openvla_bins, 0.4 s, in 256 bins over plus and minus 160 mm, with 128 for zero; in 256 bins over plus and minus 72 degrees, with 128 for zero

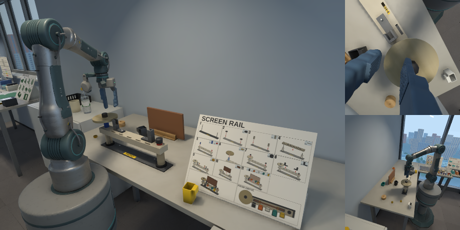R -356 -50 1225, 8 95 29, -100 7 2, 37. Base. Camera 588, -7 -94 -34

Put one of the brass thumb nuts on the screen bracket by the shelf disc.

61 125 182 122 54 106 105 128 128 128
